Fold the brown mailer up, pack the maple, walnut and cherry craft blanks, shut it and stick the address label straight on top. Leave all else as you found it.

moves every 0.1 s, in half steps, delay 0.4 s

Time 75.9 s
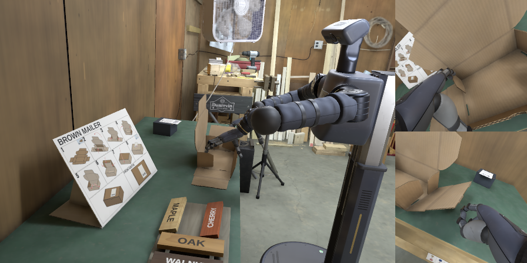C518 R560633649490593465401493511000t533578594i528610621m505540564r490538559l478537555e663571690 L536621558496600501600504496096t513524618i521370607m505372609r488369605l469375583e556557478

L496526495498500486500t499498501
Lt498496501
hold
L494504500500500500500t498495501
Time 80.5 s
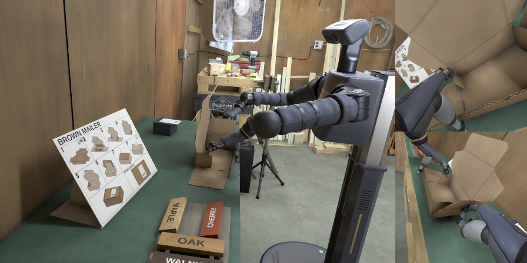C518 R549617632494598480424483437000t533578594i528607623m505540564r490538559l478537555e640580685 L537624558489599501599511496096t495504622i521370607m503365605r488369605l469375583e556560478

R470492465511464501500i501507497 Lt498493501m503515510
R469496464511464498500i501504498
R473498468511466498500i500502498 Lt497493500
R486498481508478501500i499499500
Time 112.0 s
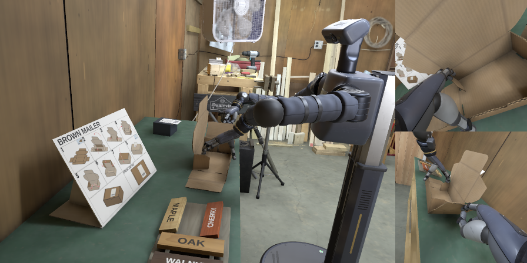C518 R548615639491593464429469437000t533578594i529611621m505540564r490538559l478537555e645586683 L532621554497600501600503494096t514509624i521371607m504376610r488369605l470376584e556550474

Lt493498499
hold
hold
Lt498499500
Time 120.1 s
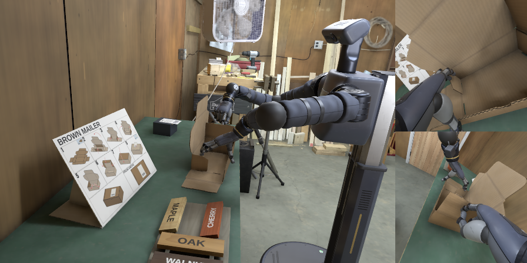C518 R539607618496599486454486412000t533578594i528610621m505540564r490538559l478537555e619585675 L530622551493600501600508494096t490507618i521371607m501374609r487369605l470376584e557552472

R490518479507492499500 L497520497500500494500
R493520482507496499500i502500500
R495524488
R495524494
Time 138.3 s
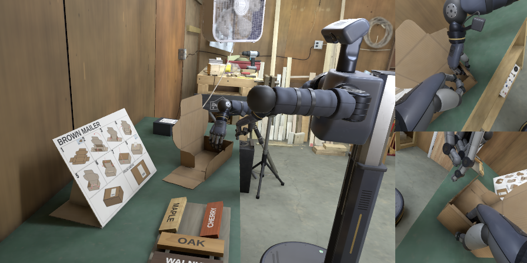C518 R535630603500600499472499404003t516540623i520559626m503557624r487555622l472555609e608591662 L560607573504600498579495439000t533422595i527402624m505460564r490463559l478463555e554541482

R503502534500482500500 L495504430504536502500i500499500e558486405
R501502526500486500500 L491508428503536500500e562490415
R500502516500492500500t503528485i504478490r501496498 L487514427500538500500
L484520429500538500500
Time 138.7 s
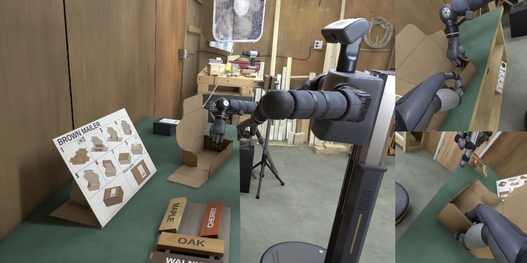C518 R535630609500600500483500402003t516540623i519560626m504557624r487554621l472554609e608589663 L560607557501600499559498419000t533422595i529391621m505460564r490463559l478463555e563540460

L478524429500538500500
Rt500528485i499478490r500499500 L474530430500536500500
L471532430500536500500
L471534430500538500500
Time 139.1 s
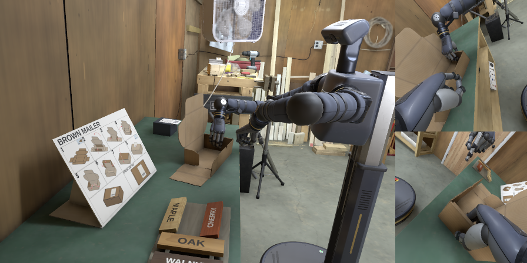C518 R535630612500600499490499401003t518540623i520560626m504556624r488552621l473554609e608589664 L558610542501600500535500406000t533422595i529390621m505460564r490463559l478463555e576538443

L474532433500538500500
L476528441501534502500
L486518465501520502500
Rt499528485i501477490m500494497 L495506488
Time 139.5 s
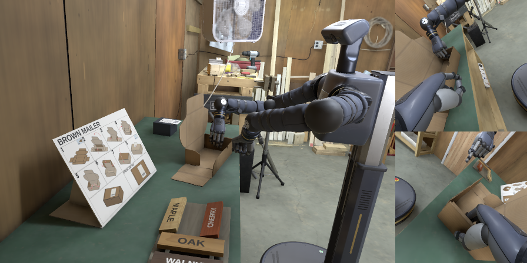C518 R535631612500600499489499401003t518540623i518559625m504556624r488552621l473554609e608589664 L552616526501600500509500400000t533422595i529390621m505460564r490463559l478463555e584541436

hold
hold
Rt498522490i496484493m500496498
Rt499509497i496496499m500499500r500498499
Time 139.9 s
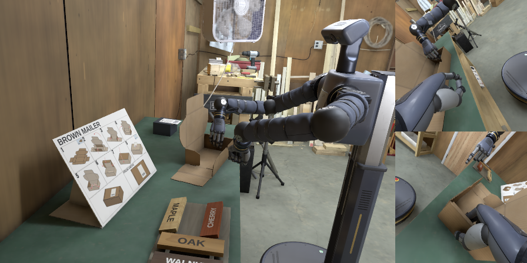C518 R535630612500600499490499401003t518540623i520559626m504556624r488552621l473554609e608589664 L548620518500600501494501400000t533422595i529390621m505460564r490463559l478463555e586545434

Rt500501500i499503501m500501500r500499499l500501500
Rt500499500i500504501m500502500r500500499l500502500
Rt500498500i500505500m500503500r500502499l500504500
Rt500497499i500505499m500504500r500503500l500505500
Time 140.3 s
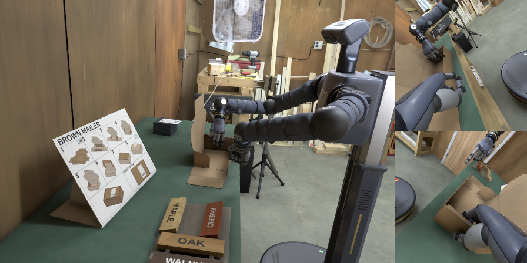C518 R535630612500600499490499401004t519538623i524557625m503556624r487554622l472554609e608589664 L548620518500600501494501400000t533422595i529390621m505460564r490463559l478463555e586544434

Rt498487500i499511499m500512501r500517500l500517500
Rt497480501i498516500m500514501r501520500l499518501
Rt497483501i498513500m500515501r501515500l498517501
Ri498507500r500509500l500511500
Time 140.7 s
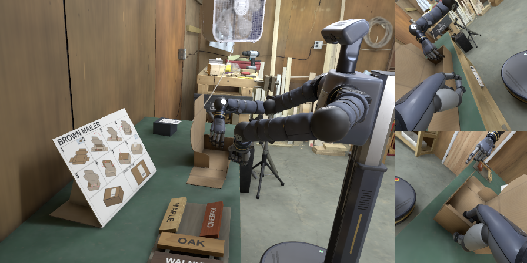C518 R535631612500600499490499401011t519535624i524563626m504560624r487557621l473557609e607589663 L548620518500600501494501400000t533422595i529390621m505460564r490463559l478463555e586545434

Rt499497500
Ri499500500
hold
hold
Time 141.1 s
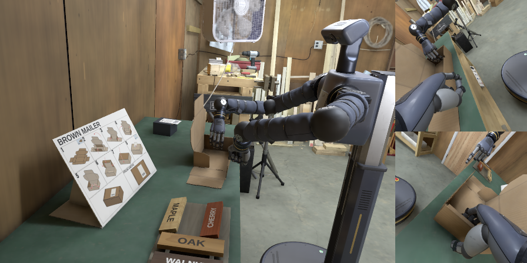C518 R535631612500600499490499401045t516517624i522578625m503576625r488576621l471578610e607589663 L548620518500600501494501400000t533422595i529390621m505460564r490463559l478463555e586544434

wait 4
R500498500
R500486500
R500474500
R500460500
R500450500
R498430501
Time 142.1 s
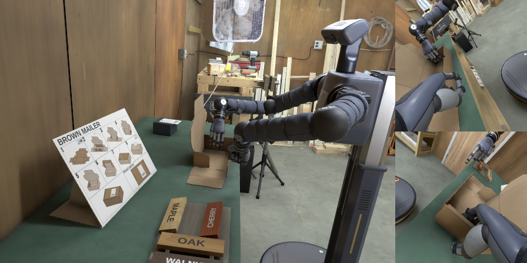C518 R535630612500600499490499401047t515516624i521578625m503577625r487578621l472580609e607588664 L548620518500600501494501400000t533422595i529390621m505460564r490463559l478463555e586544434

R500416500502502499500
R502414496502510499500
R501424492503520497500
R501450489503530497500
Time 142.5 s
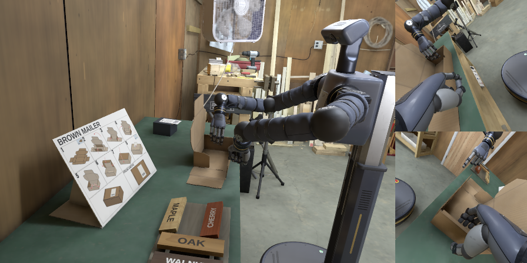C518 R535621612500600499490499401047t515516624i521578625m503577625r487578621l472580609e606584665 L548620518500600501494501400000t533422595i529390621m505460564r490463559l478463555e586545434

R502472487505534496500 L500500500
R502488487505536496500
R501492486505536496500
R501496486505536496500
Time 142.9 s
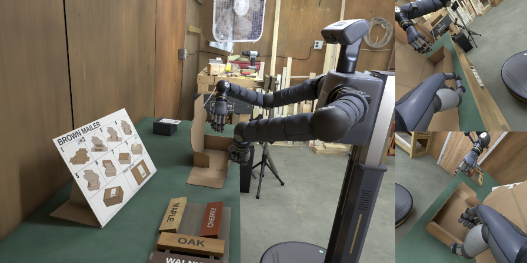C518 R535604611501600501479501402047t515516624i521578625m503577625r487578621l472580609e604579667 L548620518500600501494501400000t533422595i529390621m505460564r490463559l478463555e586544434

R501494486503536497500e502492506
R501494486503536497500
R502494487505536496500
R502496487505536496500
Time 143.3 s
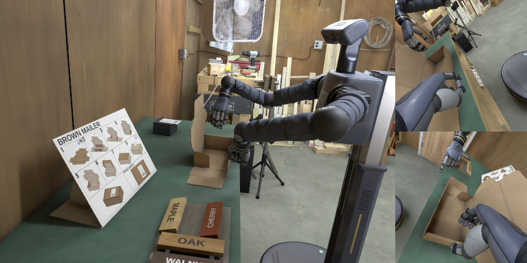C518 R536601608505600504454506411047t515516624i521578625m503577625r487578621l472580609e605579668 L548620518500600501494501400000t533422595i529390621m505460564r490463559l478463555e586545434

R501494486505536496500
R501494486505534496500
R501494486505534496500
R502494487505536496500
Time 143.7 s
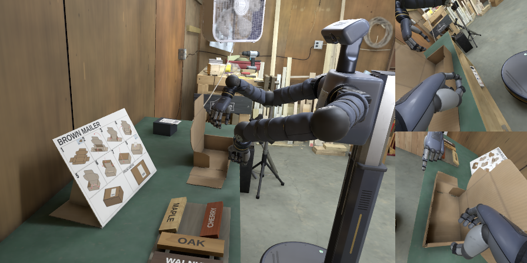C518 R536600606509599505432510427047t515516624i521578625m503577625r487578621l472580609e604577668 L548620518500600501494501400000t533422595i529390621m505460564r490463559l478463555e586544434

R502494487505536496500
R501496486505536496500
R501496489506534498500
R501496492504520499500
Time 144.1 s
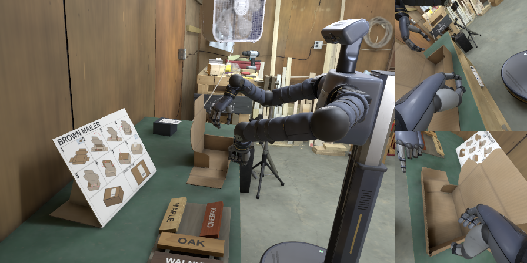C518 R536599603513599505416514448047t515516624i521578625m503577625r487578621l472580609e602577666 L548620518500600501494501400000t533422595i529390621m505460564r490463559l478463555e586544434

R500498497
R501500502500502500500
hold
hold
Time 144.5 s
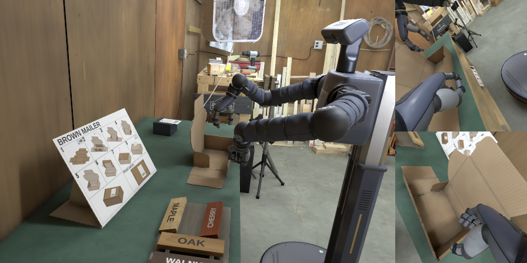C518 R537598600516599505406517472047t515516624i521578625m503577625r487578621l472580609e598576663 L548620518500600501494501400000t533422595i529390621m505460564r490463559l478463555e586544434

hold
Rt515506501i501511500m500505501r500501500
Rt541528493i502532495m500521502r499513501l499503499
Rt552550477i504548485m500544498r498536497l496512497
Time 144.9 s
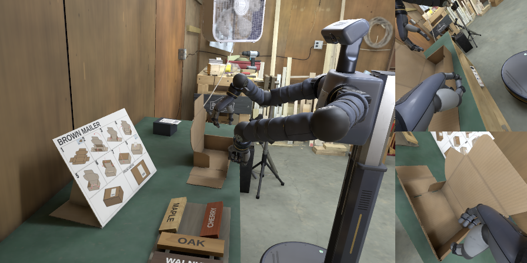C518 R537598600516599505405517473047t515516624i521578625m503577625r487578621l472580609e598576663 L548620518500600501494501400000t533422595i529390621m505460564r490463559l478463555e586544434

Rt537566460i504547477m501559485r496555484l491528489
Rt499566454i503530481m501548480r496547480l490535481
Rt485543468r498525485l493527481
Rt489517487i501508493m500511491r499510491l498510492
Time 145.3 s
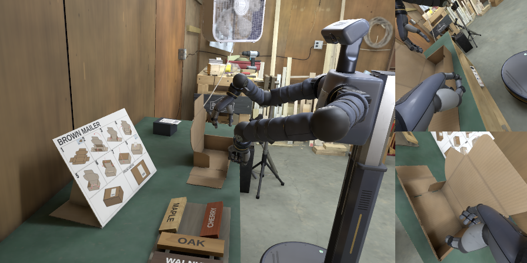C518 R537598600517599505405517473050t555539619i523608621m503600628r486593622l471585608e598576663 L548620518500600501494501400000t533422595i529390621m505460564r490463559l478463555e586544434

R500500500t497502499i501502499m500498501l499502497
Rt498492510i503493506m500451519r501477514l500491507
Rt489485516i503479517m501403499r505422513l506456515
Rt479480517i502475517m501404458r507399474l514424493
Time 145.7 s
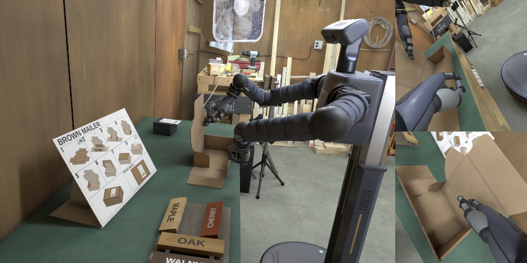C518 R537598600517599505405517473026t558602574i526639602m504648608r483639603l462619589e598576663 L548620518500600501494501400000t533422595i529390621m505460564r490463559l478463555e586544434

Rt479483512i500480512m501442442r506427445l515432463
Rt486493502i500487506m500485461r503474445l515466451
Rt494498499
Rt498498500m500500493l501499490
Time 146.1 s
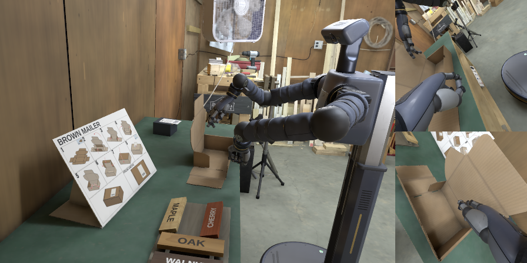C518 R537598600517598505405517473000t548588591i529623615m505555608r487564614l463572604e598576663 L548620518500600501494501400000t533422595i529390621m505460564r490463559l478463555e586544434

R499504498m500501495l500500497
R498528489499502498500t500497501
R496556477499506498500t499499500
R495578473500506500500
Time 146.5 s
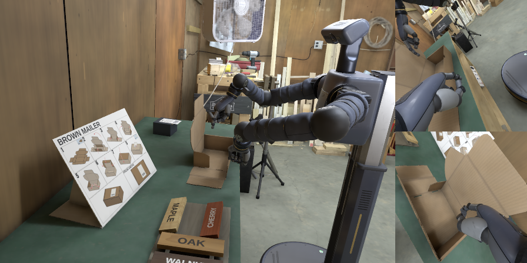C518 R537598600517599505405517473000t534581593i529610621m505540568r490538559l478537556e598576663 L548620518500600501494501400000t533422595i529390621m505460564r490463559l478463555e586544434

R496590477501506502500
R498592486
R500588494
R500572500
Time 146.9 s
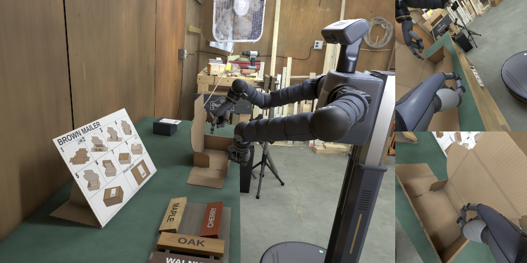C518 R536608596517598504405518476000t533578594i529610621m505540564r490538559l478538555e599581660 L548620518500600501494501400000t533422595i529390621m505460564r490463559l478463555e586544434

R501556502
R501540502
R501532502e507506502
R503528500
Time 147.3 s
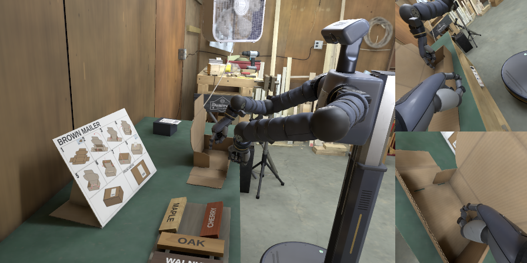C518 R536626594517598504404518478000t532578594i529610621m505540564r490538559l478538555e603589658 L548620518500600501494501400000t533422595i529390621m505460564r490463559l478463555e586544434

R507526502
R511534504
R511540504i500499501
R514540504i500498501
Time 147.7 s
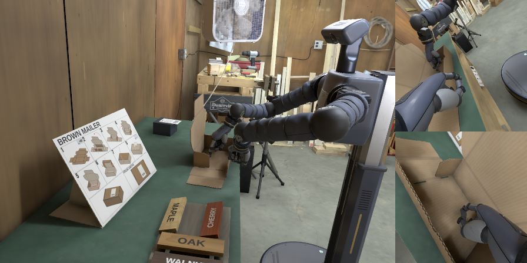C518 R536633594516599504404516477000t532578594i529609621m505540564r490538559l478538555e605591658 L548620518500600501494501400000t533422595i529390621m505460564r490463559l478463555e586544434

R515538505
R511534504i501496502
Ri500491504
Ri501490505
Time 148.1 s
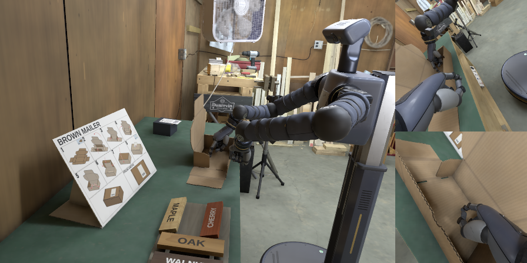C518 R537635594511599502403511477000t532578594i529615619m505540564r490538559l478538555e608593660 L549620518499600501494501400000t533422595i529390621m505460564r490463559l478463555e586544434

Ri501488505
Ri501488505 L493502501500502500500
Ri501489505 L479506503504504507500
Ri501488505 L463510506507508515500
Ri501488505 L457512508510510521500e491508505
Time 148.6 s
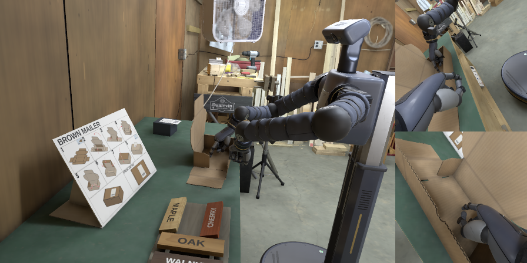C518 R538635595510600501403510477000t532578594i529617618m505540564r490538559l478538555e609594660 L549620518500600501494501400000t533422595i529390621m505460564r490463559l478463555e586544434

Ri501486505 L457514508511510522500e494506505
Ri501486505 L456512507511510522500
Ri501485506 L457510505510510518500
Ri501484506 L457506508505506509500
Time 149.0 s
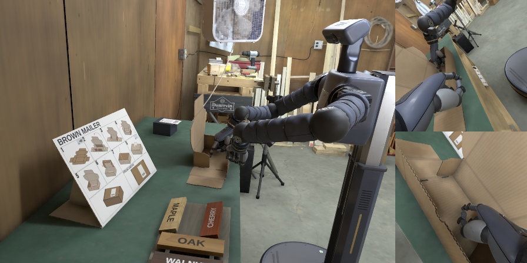C518 R538635595510600501403510477000t532578594i529616619m505540564r490538559l478538555e609594660 L543621520490599505488504401000t533422595i529390621m505460564r490463559l478463555e585546435

Ri501483506 L455502509500502500500
L455500512495500494500
Ri500482506 L458498518493498492500
L460498524493498492500
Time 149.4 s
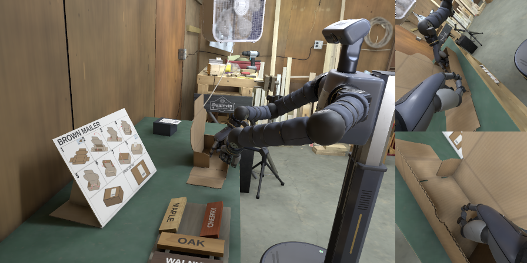C518 R538635595510600501403510478000t532578594i529615620m505540564r490538559l478538555e609594660 L534623521478597513481509402000t533422595i529390621m505460564r490463559l478463555e583548437

Ri500481505 L464498528493498492500e459488541
L468498533492498491500e460484542
Ri500480505 L472498538492498491500i498500500
Ri500477506 L481500543493500492500
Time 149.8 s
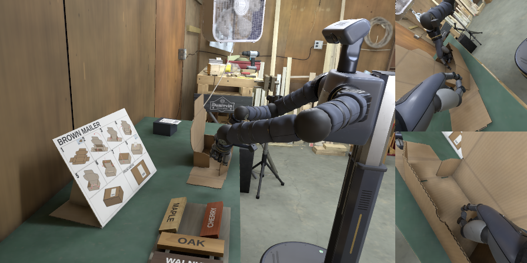C518 R538635595509600501403510478000t532578594i529615620m505540564r490538559l478538555e609593660 L526622525483598509481506402000t533422595i530390621m505460564r490463559l478463555e576548443

L488498544493500492500
L497500542495498491500i499499499
Ri499477506 L501502541496498493500
Ri499476506 L508504540498500491500
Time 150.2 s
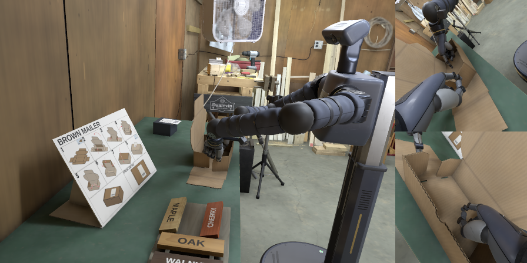C518 R537635595509600501403509478000t532578594i529614620m505540564r490538559l478538555e609594660 L521622532489599504482502402000t533422595i529391622m505460564r490463559l478463555e567546453

L514504538498500491500
Ri499475506 L522504534498500491500
L528504529499500493500e492490518
Ri499475506 L532504522
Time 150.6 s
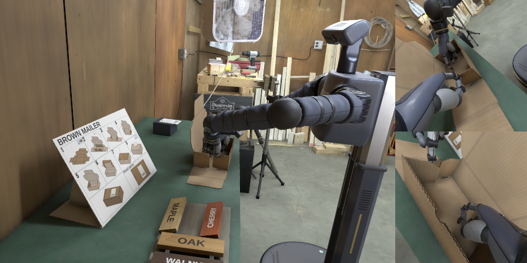C518 R537635595509600501403509478000t532578594i529613620m505540564r490538559l478538555e609594660 L522621541495600501482500402000t533422595i528392622m505460564r490463559l478463555e563546460

Ri498474506 L533504519i501498499
L522502510
Li502497499
R514534504i498473506
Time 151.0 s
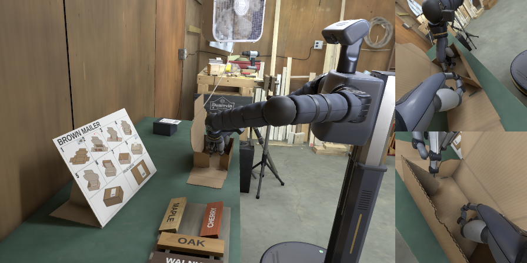C518 R537635595509600501403509478000t532578594i529613620m505540564r490538559l478538555e609593660 L528622547500600500483500402000t533422595i527391621m505460564r490463559l478463555e561544463

Li502498500
Li501500500
Ri498472507
L496504501
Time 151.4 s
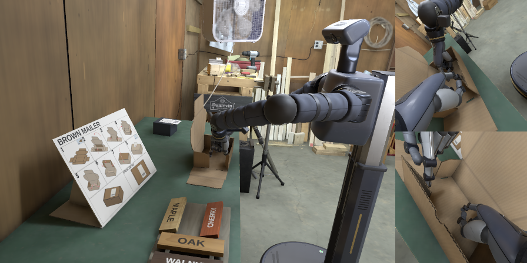C518 R537635594509600501403509478000t532578594i529613620m505540564r490538559l478538555e609594660 L532622548500600500483500402000t533422595i529389621m505460564r490463559l478463555e561544463

Ri498471507 Li500500501
Ri498470506
Ri498470506 L497502503
hold
Ri498470506 Li500501500
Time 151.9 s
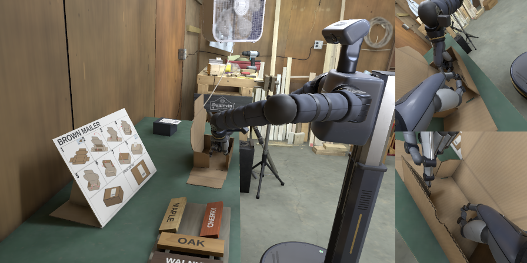C518 R537635594509600501403509478000t532578594i529612621m505540564r490538559l478538555e609594660 L531622548500600500483500401000t533422595i529389621m505460564r490463559l478463555e561544463

Ri498469506 Li500502500e500510497
Re494504490 Li501501500e505530490
Ri497469506 L497502500499500498500i501499499e508544488
Ri497469506 Le509554489
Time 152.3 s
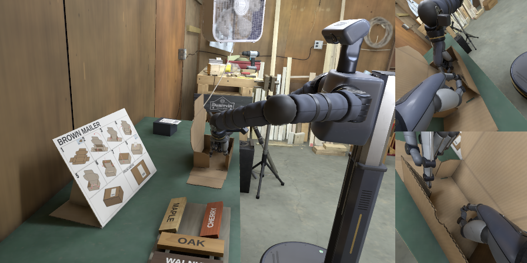C518 R537635594509600501403509478000t532578594i529612621m505540564r490538559l478538555e609594660 L531622549500600500483500402000t533422595i529390622m505460564r490463559l478463555e561544463

Ri497468505 Le511554491
Le512554492
Le515554493
Ri497469505 Le513554500
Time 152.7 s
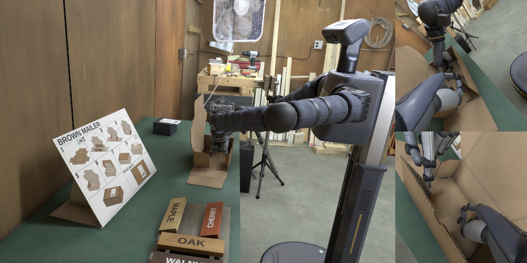C518 R537635594509600501403509478000t532578594i529611621m505540564r490538559l478538555e609594660 L531622549500600500483500402000t533422595i529390621m505460564r490463559l478463555e562552461

Le514554501
Le515556505
Le515554508
Le516556513
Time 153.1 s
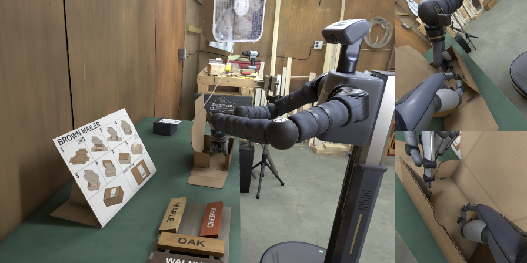C518 R537634594509600501403509478000t532578594i529609621m505540564r490538559l478538555e609594660 L531622548500600500483500402000t533422595i529390621m505460564r490463559l478463555e565564460

Li500501501e516556515
Le518556518
Le518556524
Le517548523
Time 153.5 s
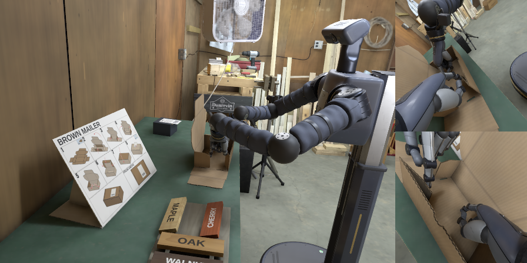C518 R537634594509600501403509478000t532578594i529609621m505540564r490538559l478538555e609594660 L531622548500600500483500402000t533422595i529390621m505460564r490463559l478463555e569576461

Ri497470505 Li501500500
Li501499499
hold
hold
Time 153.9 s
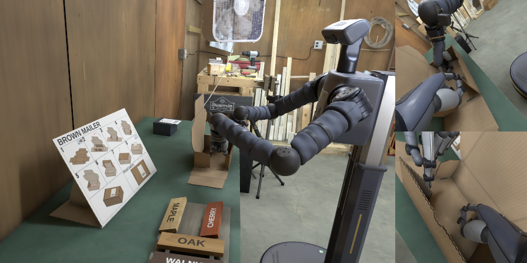C518 R537634594509600501403509478000t532578594i529610621m505540564r490538559l478538555e609594660 L531622548500600500483500401000t533422595i529391622m505460564r490463559l478463555e572587466

L475500490
L452498475500500503500
Ri497470505 L450498461502500509500
L461498449503500513500
L478500437503500513500i499500500
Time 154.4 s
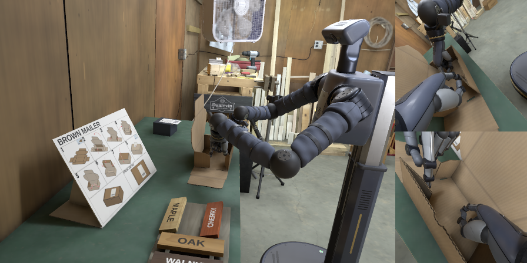C518 R537634594509600501403509478000t532578594i529610621m505540564r490538559l478538555e609594660 L531622548500600500483500402000t533422595i529390621m505460564r490463559l478463555e572588466

L491500434505498512500
L500500445504486505500
L500498457502472496500
L501496465499464493500
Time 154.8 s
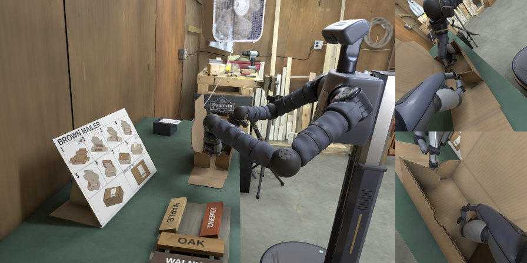C518 R537634594509600501403509477000t532578594i529610621m505540564r490538559l478538555e609594660 L521622539493600501483500402000t533422595i529390621m505460564r490463559l478463555e574586461

L503496463499462493500
L503494463499462493500
L503496463499464493500
L503500466498464494500
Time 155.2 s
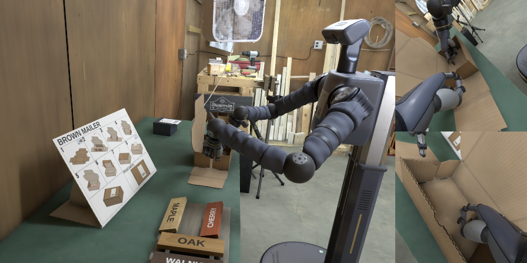C518 R537634594509600501403509478000t532578594i529610621m505540564r490538559l478538555e609594660 L521621527491600502497502400000t533422595i528390621m505460564r490463559l478463555e581585451

L502502469497462497500
L501506473498462501500
L502510477497464505500
L501516480495466510500
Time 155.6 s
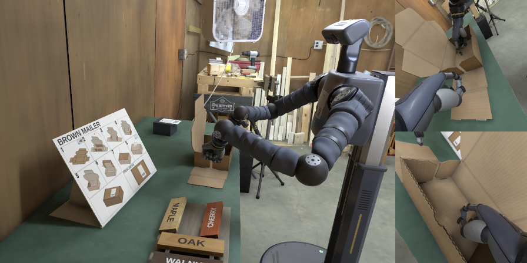C518 R537634594509600501403509478000t532578594i529610621m505540564r490538559l478538555e609594660 L522620519496600500525501403000t533422595i528390621m505460564r490463559l478463555e587582444

L501518483494466511500
Ri497471505 L500520487493466514500
L500522487492466515500
L501522489493466514500
